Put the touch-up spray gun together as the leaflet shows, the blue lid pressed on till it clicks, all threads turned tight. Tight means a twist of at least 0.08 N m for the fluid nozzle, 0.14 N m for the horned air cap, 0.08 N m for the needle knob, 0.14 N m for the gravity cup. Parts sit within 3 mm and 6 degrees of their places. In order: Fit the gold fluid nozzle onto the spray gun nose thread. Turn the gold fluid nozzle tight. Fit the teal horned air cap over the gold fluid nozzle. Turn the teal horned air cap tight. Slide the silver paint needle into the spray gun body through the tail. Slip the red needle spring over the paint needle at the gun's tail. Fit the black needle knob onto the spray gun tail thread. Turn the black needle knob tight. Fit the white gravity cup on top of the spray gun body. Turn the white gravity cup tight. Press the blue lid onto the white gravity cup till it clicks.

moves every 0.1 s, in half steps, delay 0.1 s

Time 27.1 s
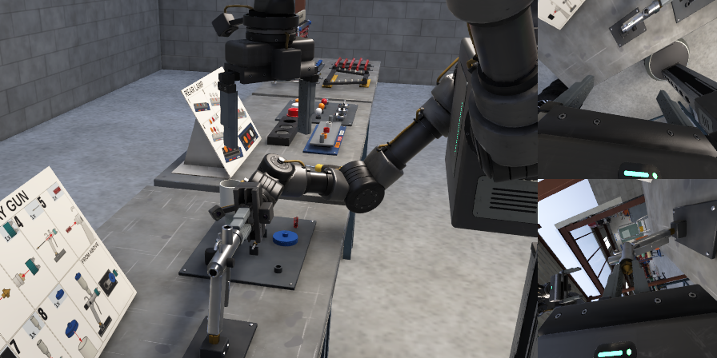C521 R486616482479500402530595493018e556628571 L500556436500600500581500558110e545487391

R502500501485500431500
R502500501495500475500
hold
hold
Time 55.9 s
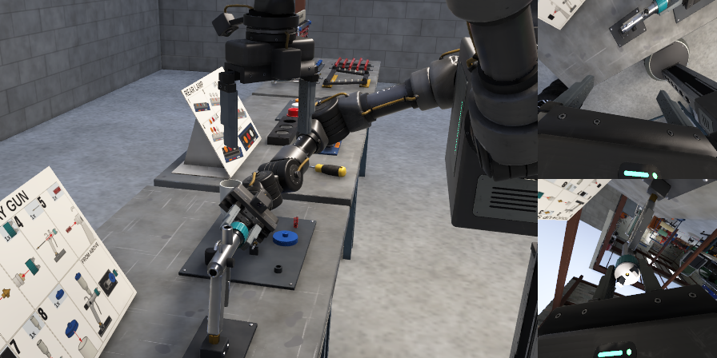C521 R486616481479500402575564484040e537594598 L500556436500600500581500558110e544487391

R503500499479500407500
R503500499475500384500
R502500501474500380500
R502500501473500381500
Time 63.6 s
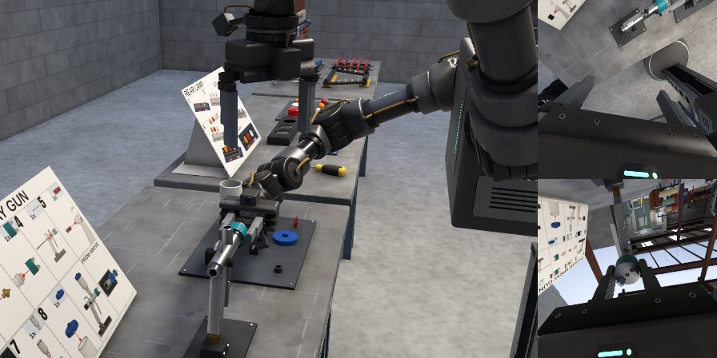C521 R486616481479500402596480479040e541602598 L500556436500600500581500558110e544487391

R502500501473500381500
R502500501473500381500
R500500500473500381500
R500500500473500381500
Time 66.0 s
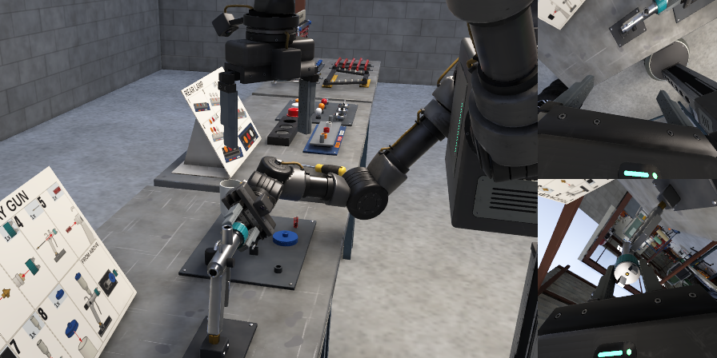C521 R486616481479500402570570485040e557629565 L500556436500600500581500558110e545487391

R500502500
hold
R500502500501500498512
hold
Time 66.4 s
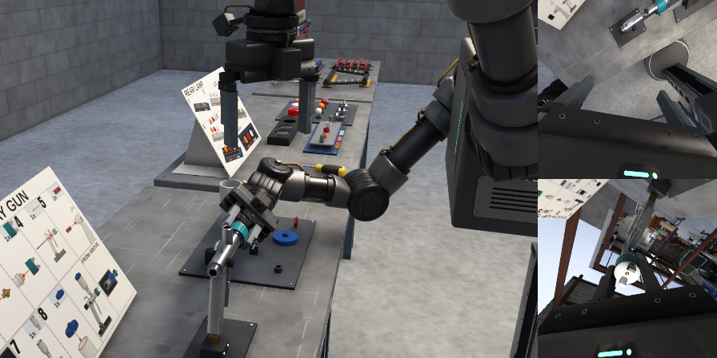C521 R486616481479499402574566484040e557629565 L500556436500600500581500558110e544487391

hold
hold
R499498502501500503500 L499500502500502500460
R501500509507500511500 L500508513502514501460
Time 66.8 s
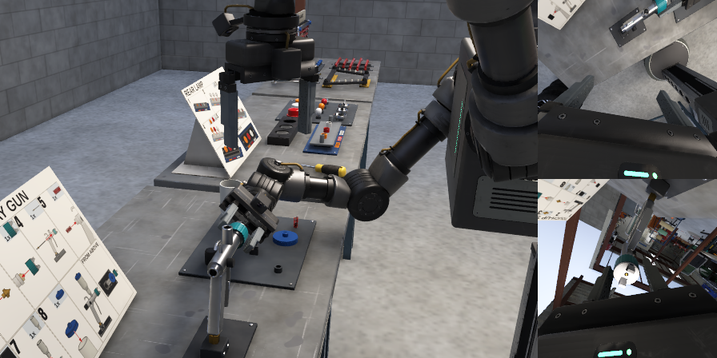C521 R486616481479500402574566484052e557629565 L500556436500600500582500558110e544487391

R505502521515500523500 L498520529503528499460
R509504540525498541500 L496538556506554500460
R513504558535494556500 L494554579508576501460
R520502573542490558500 L492564591510590502460e433532524
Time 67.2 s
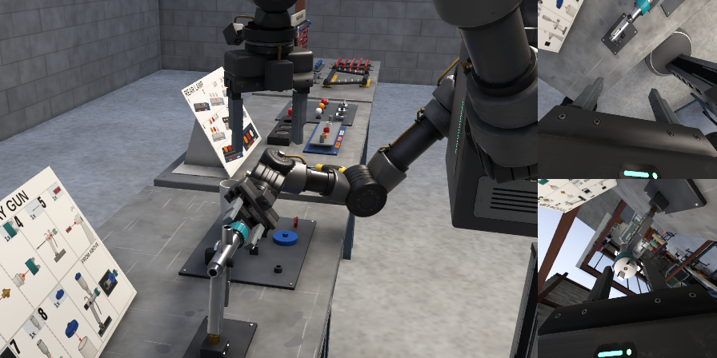C521 R488617488479512403553585499052e556628574 L499564447501600504597498524067e538489394

R528498585544488555500e491470599 L491566595511596504463e429536531
R540494598545486545500e489450633 L492568595515598506500e425544534
R552488609546486532500e492430648 L495568594514596507500
R561484618545486523500e496404656 L495570594515598510500
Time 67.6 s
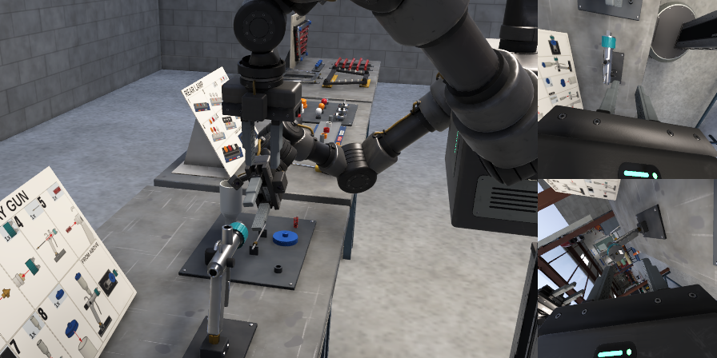C521 R494616506480533408523593529052e555622592 L498577464503599510593501463030e526495400

R565482624544484519500e502386650 L495572594515598512500
R566480627545482517500e511370638 L494574592514596514500
R566480627546480515500e521352627 L492576591515596516500
R565480624545480512500e535346613 L493574587516596519500
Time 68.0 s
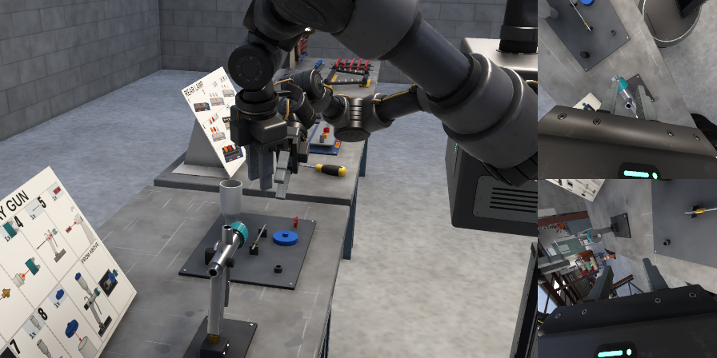C521 R509612535483562424503578563052e557592630 L496594487505598519537516409030e511504416

R565478629545478512500e544354593 L495578588518596520500
R567476629545476510500e551358574 L495578588518596521500
R565476629544474508500e558354562 L495578588517594523500
R564476628543472505500e564362545 L494580585516594525500
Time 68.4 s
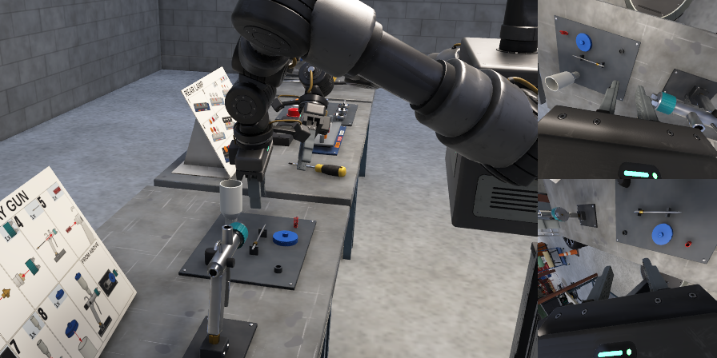C521 R523607562487583445484553584052e569561648 L495611505506596527467527410030e502514431

R565476631544472503500e569378534 L495582583517594528500
R567474631544472503500e573386523 L497582584519594530500
R565474629542470501500e572396514 L497582582519592530500
R564472628541470498500e568406506 L495582581518590532500e482580561
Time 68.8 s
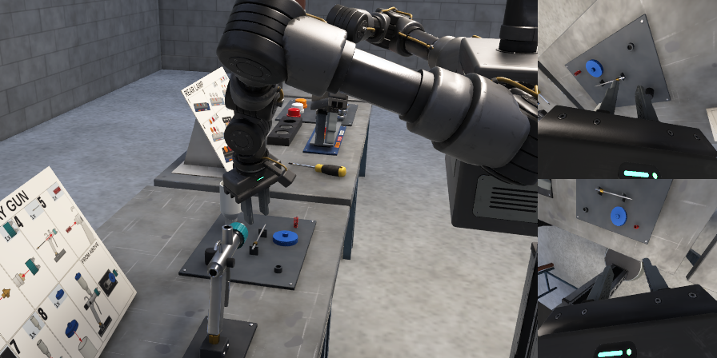C521 R537602590493596471465525590052e585538654 L495628523508594534413523456030e496527448

R560474620540472496500e562420499 L495576577518584532500e486580556
R552476602534476495500e553436496 L495566566517572530500e492570546
R542480582527480495500e541452494 L496552552514558525500e496558535
R528486557518486496500e526464493 L498534535509540516500e498540523
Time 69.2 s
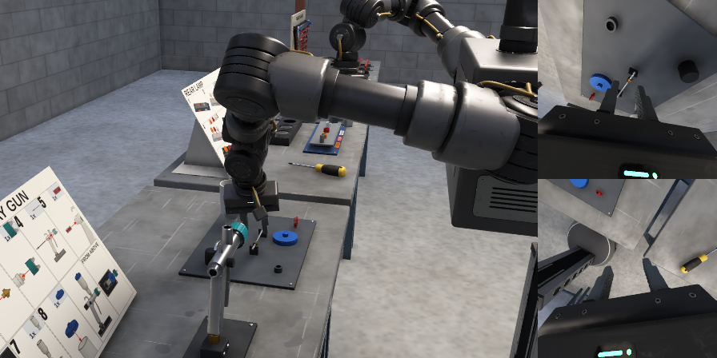C521 R549598612498600494449504586052e598525654 L494642537509591540401505509030e494542458

R517490536512492496500e515472493 L499520521505524510500
R506494517 L497510509
L499504502501502503500
hold
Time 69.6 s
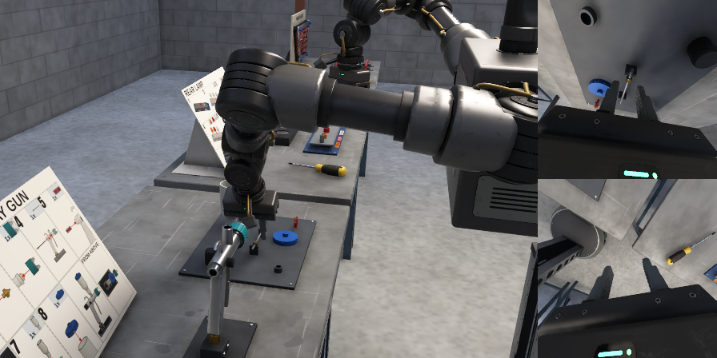C521 R551597617500600499446501584052e600521653 L494645540509591541402500520030e494545461

hold
L499508502
L500518506500502500500
L501528509
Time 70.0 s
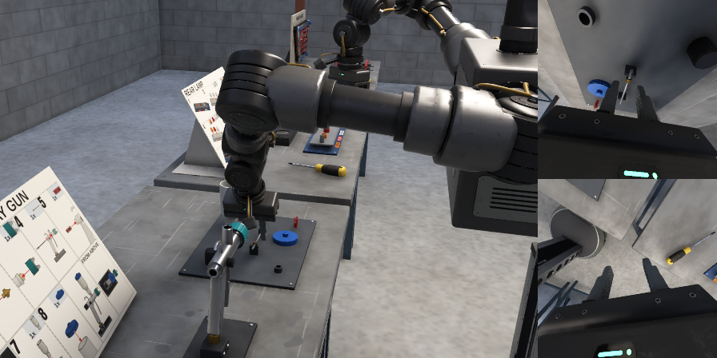C521 R551597617500600499446501584052e600521653 L494646540509591541402500520030e494545461

R500500500 L500530511
L500526511
L501520509
hold
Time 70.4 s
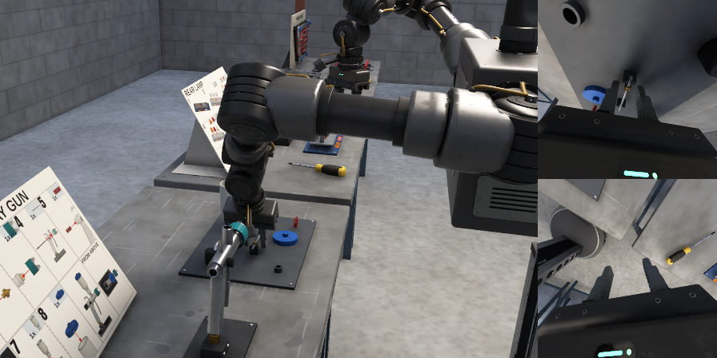C521 R551597617500600499446501584052e600521653 L494653543509591541402500521030e495551464

hold
L501500498
L501500498500500500470
hold
L500500500
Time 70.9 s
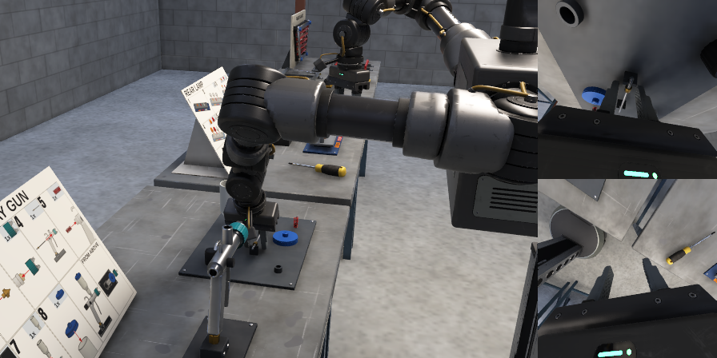C521 R551597617500600499446501584052e600521653 L494653543509591541402500521023e495552464

hold
hold
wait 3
L500492500
L500482500
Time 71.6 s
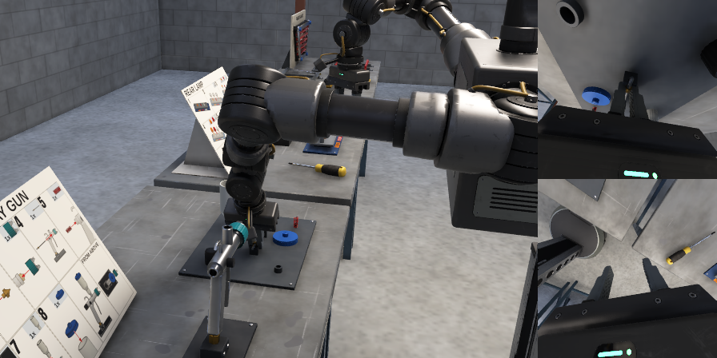C521 R551597617500600499446501584052e600521653 L494653543509591541402500521009e495552464

L499464497
L501450492
L503438474502500501500
L506432449501500503500
